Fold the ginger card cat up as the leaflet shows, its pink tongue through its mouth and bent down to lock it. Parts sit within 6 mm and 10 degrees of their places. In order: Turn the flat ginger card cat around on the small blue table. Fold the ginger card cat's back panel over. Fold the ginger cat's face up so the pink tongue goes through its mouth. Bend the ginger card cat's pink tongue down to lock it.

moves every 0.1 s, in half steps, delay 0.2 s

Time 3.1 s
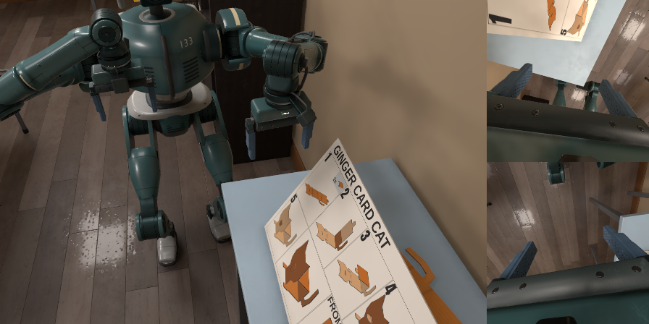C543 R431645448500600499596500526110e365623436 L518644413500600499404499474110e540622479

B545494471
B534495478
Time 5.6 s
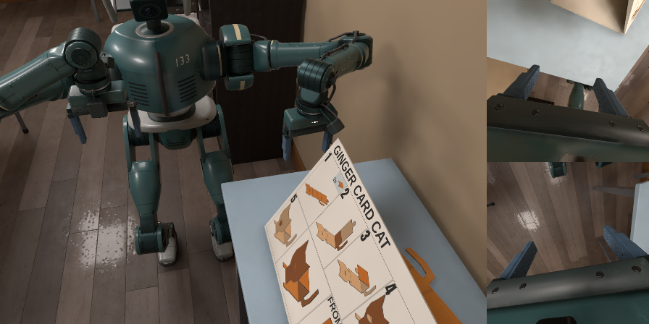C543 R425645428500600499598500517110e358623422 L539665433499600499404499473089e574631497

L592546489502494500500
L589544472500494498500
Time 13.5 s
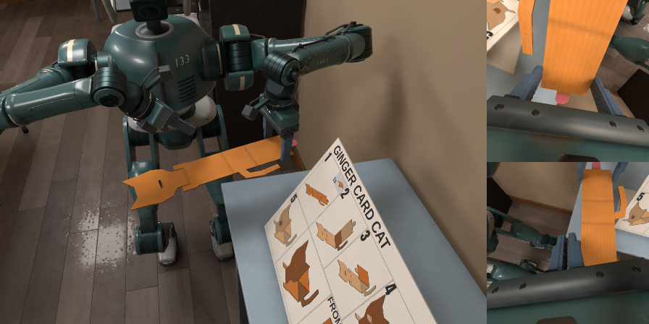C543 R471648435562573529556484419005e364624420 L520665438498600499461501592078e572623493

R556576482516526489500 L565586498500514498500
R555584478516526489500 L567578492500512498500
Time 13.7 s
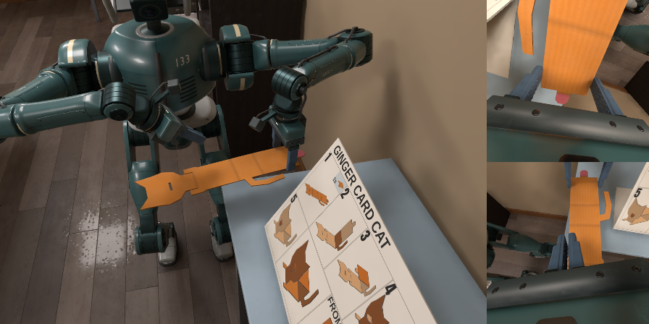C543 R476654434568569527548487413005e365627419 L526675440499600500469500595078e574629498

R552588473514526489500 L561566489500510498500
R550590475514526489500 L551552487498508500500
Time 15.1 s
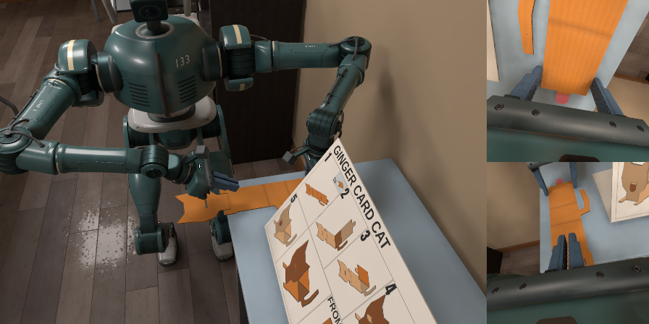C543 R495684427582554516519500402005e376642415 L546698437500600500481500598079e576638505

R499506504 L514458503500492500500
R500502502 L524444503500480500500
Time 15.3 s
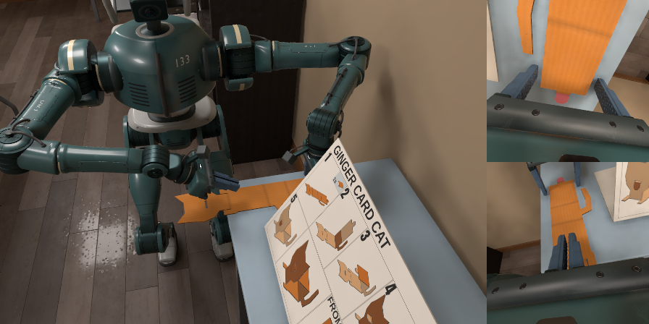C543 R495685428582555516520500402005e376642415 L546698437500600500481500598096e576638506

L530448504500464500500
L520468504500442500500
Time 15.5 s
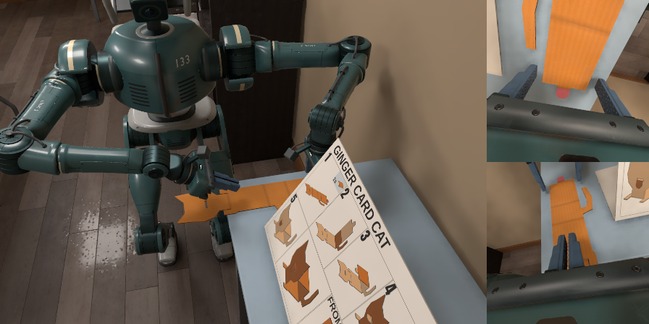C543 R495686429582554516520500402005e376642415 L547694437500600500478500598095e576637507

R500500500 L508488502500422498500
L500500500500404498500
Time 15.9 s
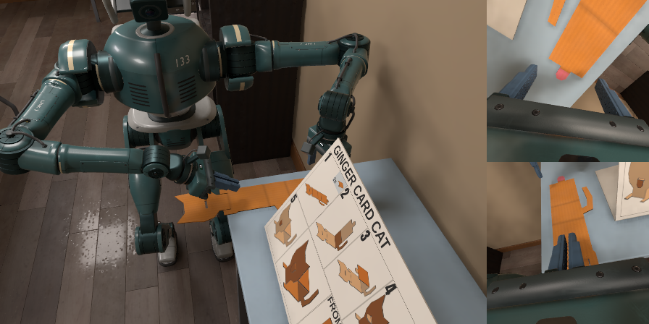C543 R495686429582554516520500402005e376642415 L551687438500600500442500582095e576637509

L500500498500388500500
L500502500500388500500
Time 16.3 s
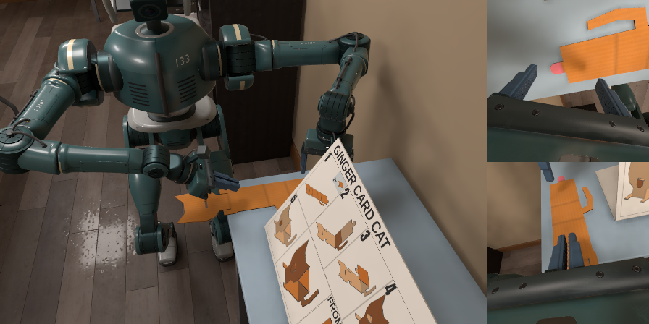C543 R495686429582554516520500402005e376642415 L551687438500600500401500516095e576636509

L498500500498386500500
L500500500498386500500
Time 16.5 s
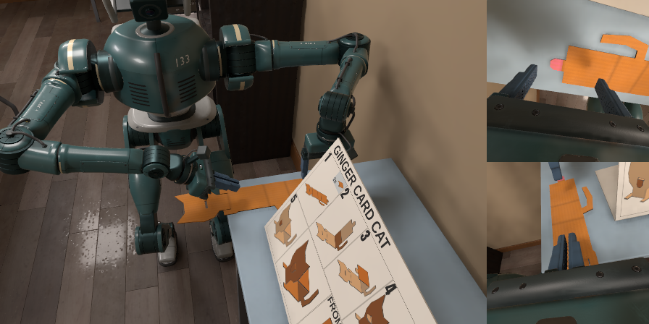C543 R495686429582554516520500402005e376642415 L551687438500600500403500476095e576637509

L500500500500388500500
L500500500500392500500e498494500
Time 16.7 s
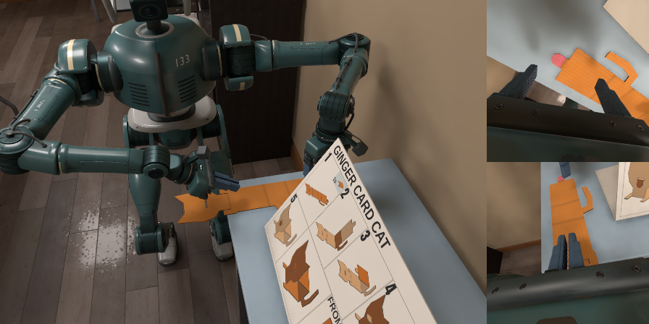C543 R495686429582554516520500402005e376642415 L551687438500600500421500439095e576637509

L500500500500398500500
L500498500498414500500
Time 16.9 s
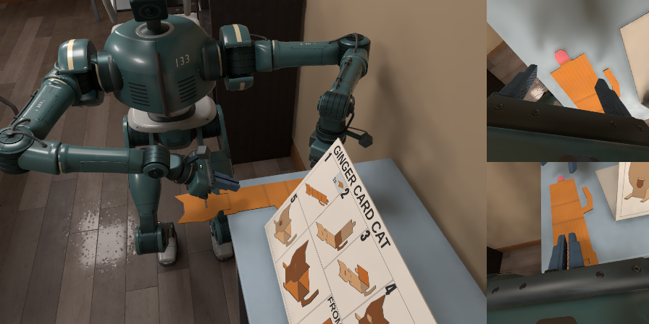C543 R495686429582554516520500402005e376642415 L551687438500600500452500412095e576637509

L500500500500436500500
L500500500500464500500
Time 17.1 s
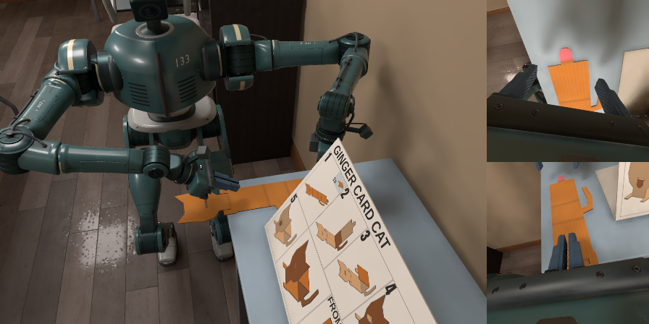C543 R495686429582554516520500402005e376642415 L551687438500600500487500401095e576636509

hold
hold
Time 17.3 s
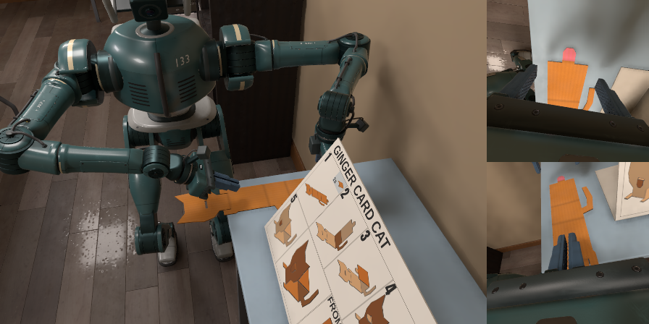C543 R495686429582554516520500402005e376642415 L551687438500600500512500401095e576637509

hold
R500520500 L500522500
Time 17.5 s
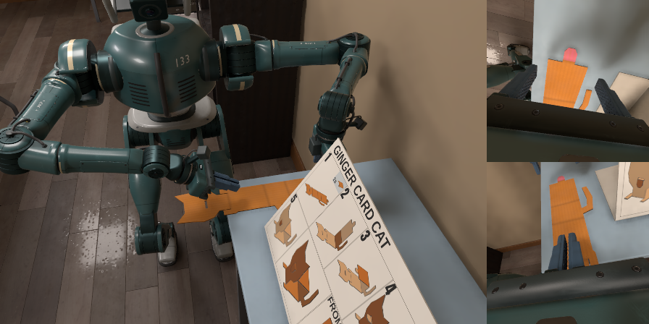C543 R495686429582554516520500402005e376642415 L551687438500600500518500402095e576637509

R500540500 L500542500500498500500
R500550500 L500550500
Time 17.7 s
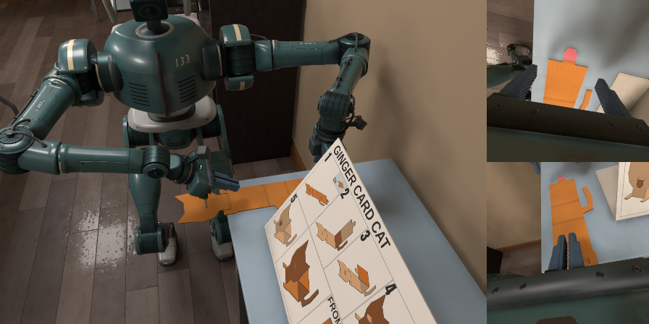C543 R495686429582554516520500402005e376642415 L551687438500600500518500402095e576637509

R500544500 L500544500
R500538500 L500532500
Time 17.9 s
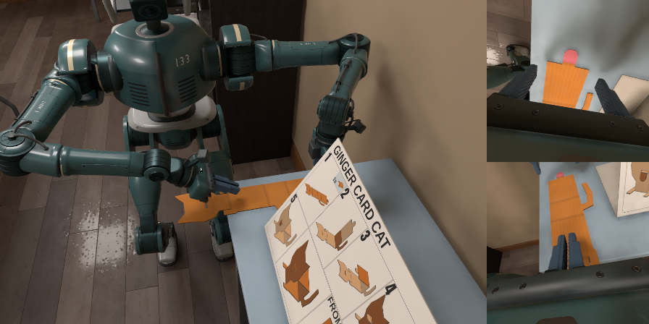C543 R495690429582555517520500402005e377644415 L551691438500600500518500402095e576637509

R500530500 L500520500
R500518500 L500510500
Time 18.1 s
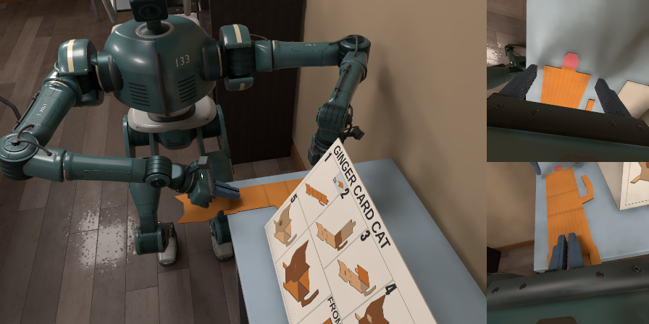C543 R495695429582554517520500402005e377647415 L551696438500600500519500402095e576638509

hold
hold
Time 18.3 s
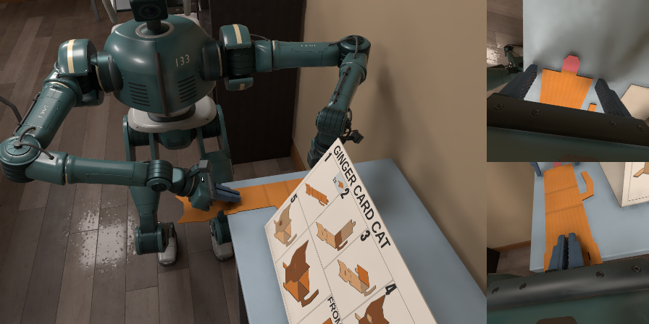C543 R495696429583553516520500402005e377649415 L551698438500600500519500402095e576638509

L500502498502500500497
hold
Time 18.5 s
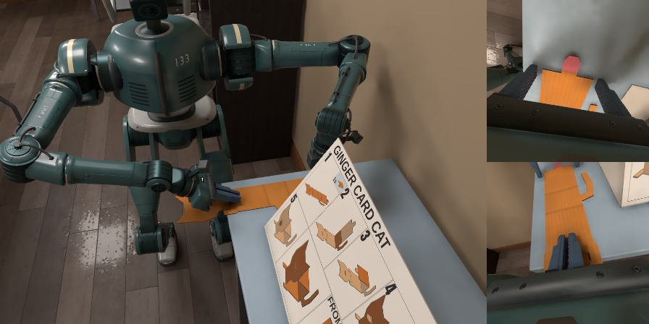C543 R495696429583553516520499402005e377649415 L551698438500600499519499402095e576639509

L500502500500500500497
hold
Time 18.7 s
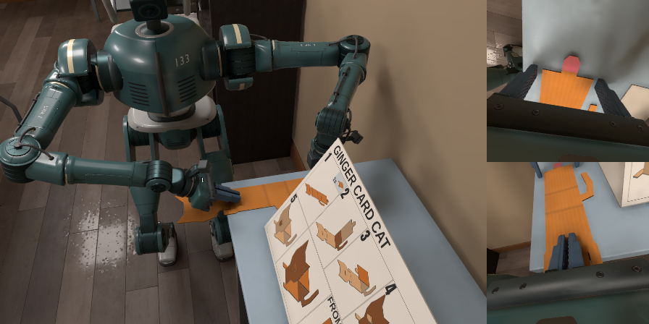C543 R495696429584552516520499402005e377649415 L551698438500600500519500402092e576639509

L500502500500500500497
hold
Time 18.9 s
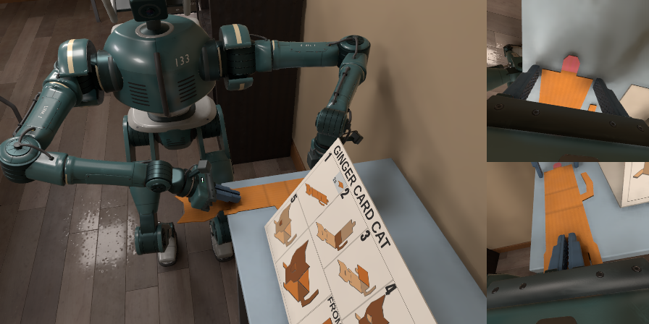C543 R495696429584552516520499402005e377649415 L551698438500600499519499402089e576639509

L500502498502500500497
hold
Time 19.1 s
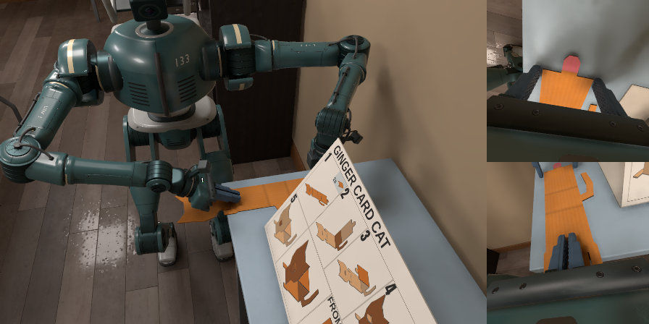C543 R495696429584552516520499402005e377649415 L551698438500600499519499402086e576639509

L500502500500500500497
hold
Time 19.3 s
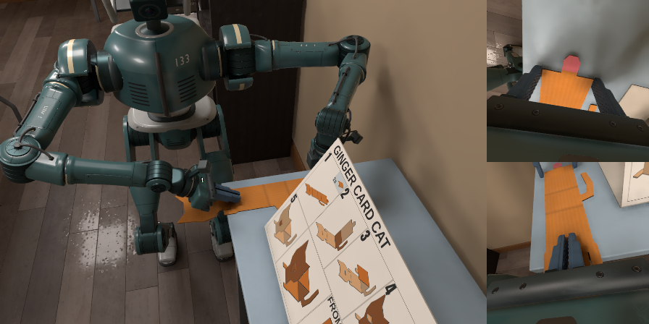C543 R495696429584552516520499402005e377649415 L551698438500600500519500402083e576639508

L500502500500500500497
hold
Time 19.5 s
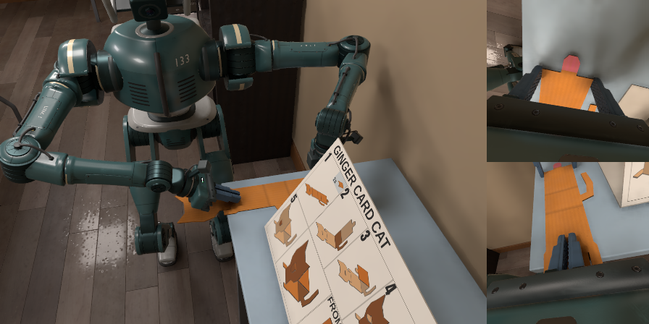C543 R495696429584552516520499402005e377649415 L551698438500600500519500402080e576639508

hold
L500502500502500500497
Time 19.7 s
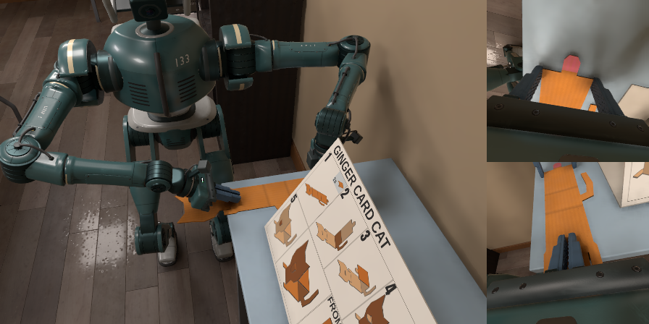C543 R495696429584552516520499402005e377649415 L551698438500600499519499402079e576639509

L500492500
L500476500
L494454497
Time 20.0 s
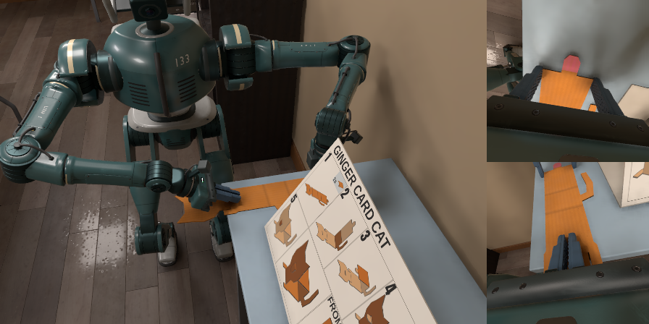C543 R495696429584552516520499402005e377649415 L551698438500600499519499402079e576639509

L487432495500500500500
L473416493e497476483
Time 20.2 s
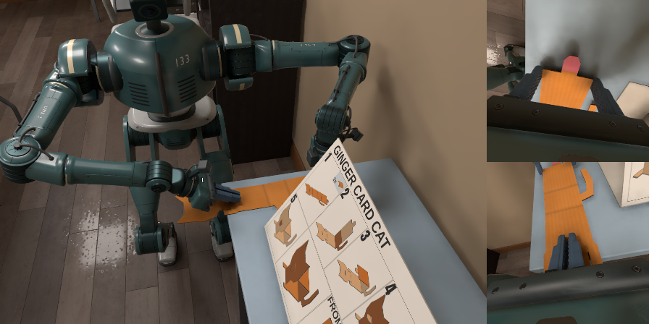C543 R495696429584552516520499402005e377649415 L551695438500600500519500402079e576638509

L457406490e495466473
L442408485e493462462
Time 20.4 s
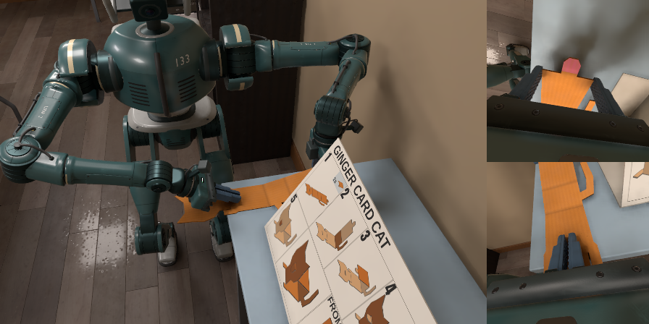C543 R495696429584552516520499402005e377649415 L549687438501600500519500402079e576637508

L430418482499500504500e489460453
L418432480498500508500
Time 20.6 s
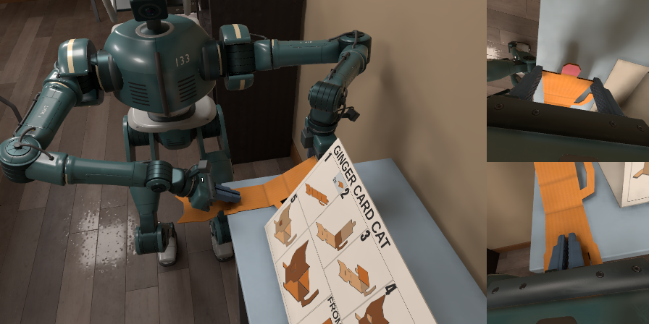C543 R495696429584552516520499402005e377649415 L544677437501600500519500402079e576634505

L410444481498500510500
L406462480497500514500
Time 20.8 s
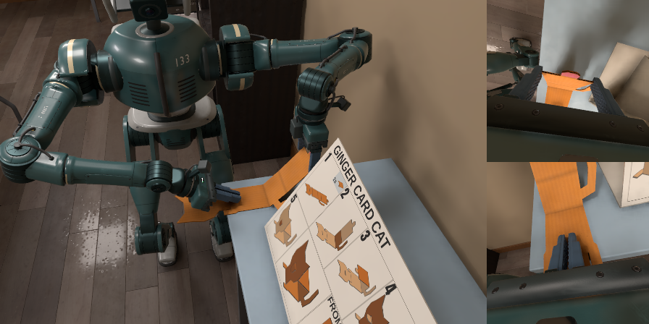C543 R495696429584552516519499402005e377649415 L536669435500600500519500402079e575630500

L408482478497500518500
L410500479495500524500
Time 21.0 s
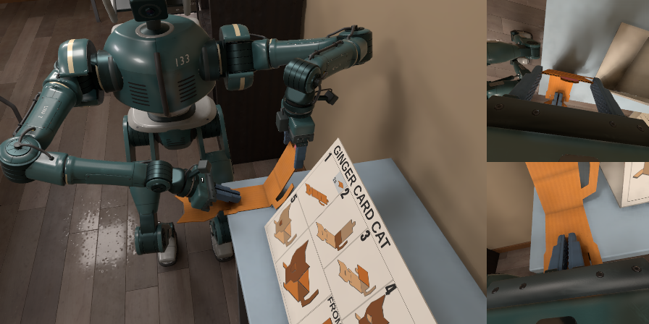C543 R495696429584552516520499402005e377649415 L527664433496600499519500402079e573625494

L412518479494498529500e492500476
L416538480494498533500e497510485
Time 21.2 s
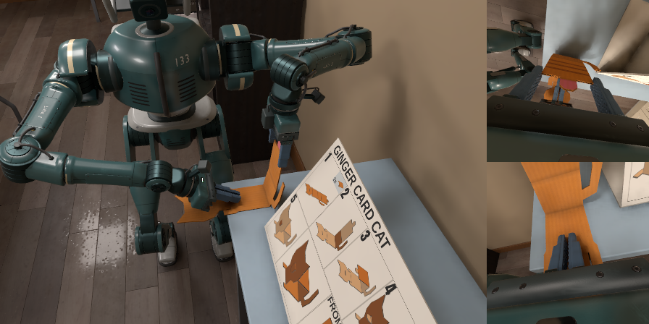C543 R495696429584552516519499402005e377649415 L517661431490599498519500402079e571623489

L422554483493500535500
L430564484493500535500
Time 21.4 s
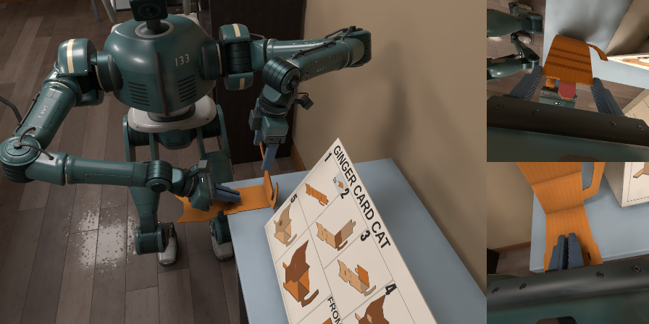C543 R495696429584553516520499402005e377649415 L508663430480598496519500402079e570622486

L439570486495502536500
L453566489498502532500
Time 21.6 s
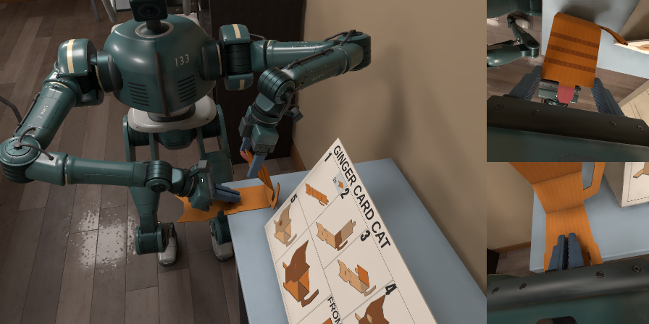C543 R495696429584552516520499402005e377649415 L499668428468595492520499402080e570624485

L467558492499500528500
L479544494500500522500
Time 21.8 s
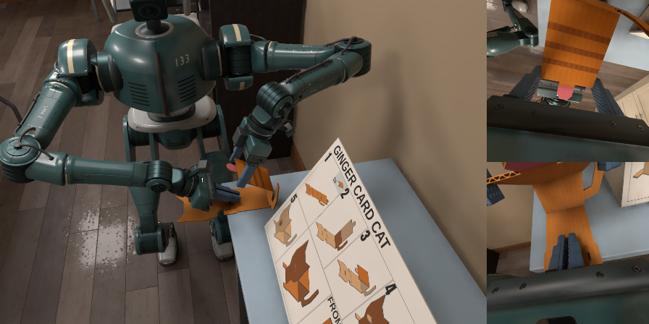C543 R495696429584552516520499402005e377649415 L493675427457590490519498402079e570628485

L489528496499500514500
L494516497500500508500
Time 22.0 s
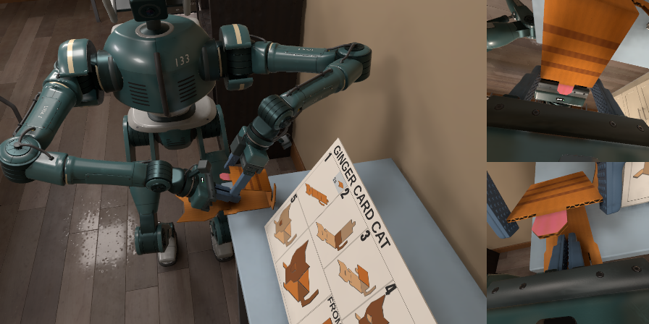C543 R495696429584552516520499402005e377649415 L490680426449586489519499402079e571632485

hold
hold
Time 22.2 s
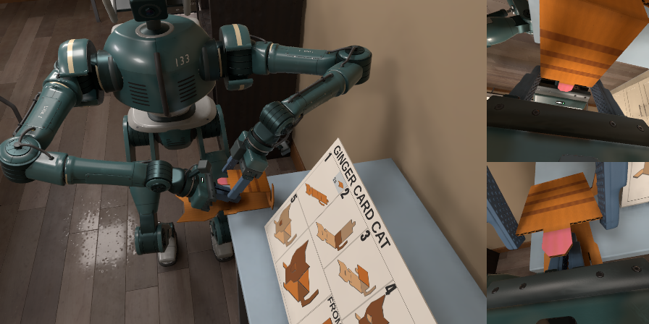C543 R495696429584552516520499402005e377649415 L489682426446583489519499402079e571634486

hold
R476502497
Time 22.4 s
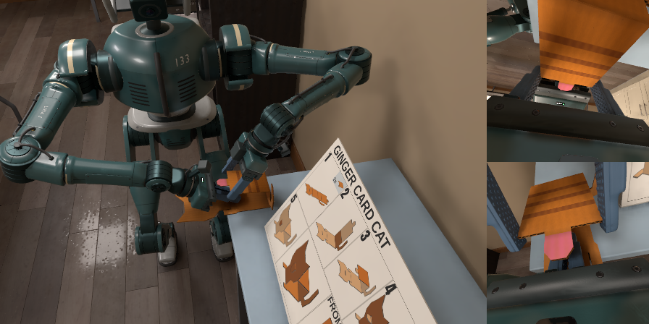C543 R495696429584552516520499402005e377649415 L489682426445583489519499402079e572635486

R452486493501502506500
R431470487 L500506498
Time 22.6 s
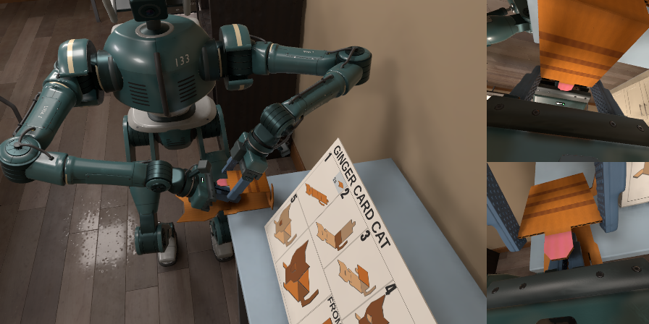C543 R495696429583553516520499402005e377649415 L489683426445583489519499402079e572635486

R425456488500502500500 L500510500
R441448491 L500518500
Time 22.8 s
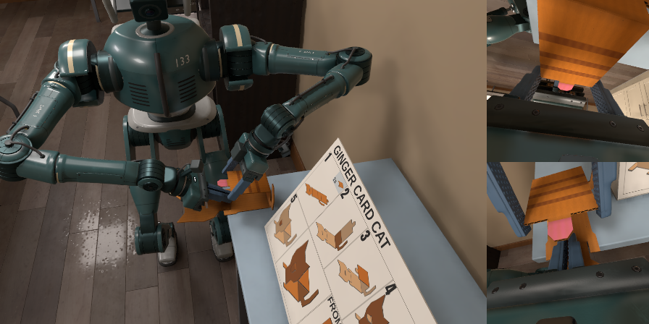C543 R489695428582554516519500402005e372648416 L489683426445583489519499402079e572635486

R470440496e466466510 L500520500
R507446503e507466497 L500518500
